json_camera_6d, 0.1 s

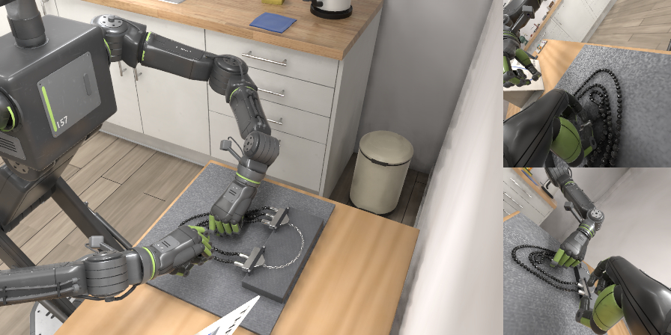R -104 184 951, 43 50 75, 59 -79 19, 9, tips 18 29 106, 17 65 108, 7 43 74, -10 40 66, -22 39 59. L -54 154 1111, 5 81 59, 71 -44 55, 0, tips 18 -36 105, 19 -55 107, 7 -43 64, -10 -41 57, -22 -40 52. Base. Camera 830, 2 -77 -64
{"right": {"position": [-0.104, 0.184, 0.951], "rotation": [-0.687, -0.361, 0.631, 0.585, -0.789, 0.187], "gripper": 0.009, "thumb": [0.018, 0.029, 0.106], "index": [0.017, 0.065, 0.108], "middle": [0.007, 0.043, 0.074], "ring": [-0.010, 0.040, 0.066], "little": [-0.022, 0.039, 0.059]}, "left": {"position": [-0.054, 0.154, 1.111], "rotation": [-0.700, -0.390, 0.598, 0.712, -0.439, 0.548], "gripper": 0.000, "thumb": [0.018, -0.036, 0.105], "index": [0.019, -0.055, 0.107], "middle": [0.007, -0.043, 0.064], "ring": [-0.010, -0.041, 0.057], "little": [-0.022, -0.040, 0.052]}, "base": [0.000, 0.000, 0.000]}

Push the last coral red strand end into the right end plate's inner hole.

{"right": {"position": [-0.103, 0.184, 0.951], "rotation": [-0.688, -0.361, 0.630, 0.586, -0.789, 0.188], "gripper": 0.010, "thumb": [0.019, 0.029, 0.107], "index": [0.017, 0.064, 0.108], "middle": [0.007, 0.043, 0.073], "ring": [-0.010, 0.040, 0.066], "little": [-0.021, 0.039, 0.059]}, "left": {"position": [-0.054, 0.149, 1.106], "rotation": [-0.700, -0.391, 0.597, 0.712, -0.441, 0.546], "gripper": 0.000, "thumb": [0.020, -0.049, 0.099], "index": [0.022, -0.042, 0.099], "middle": [0.007, -0.045, 0.063], "ring": [-0.010, -0.042, 0.056], "little": [-0.021, -0.041, 0.052]}, "base": [0.000, 0.000, 0.000]}
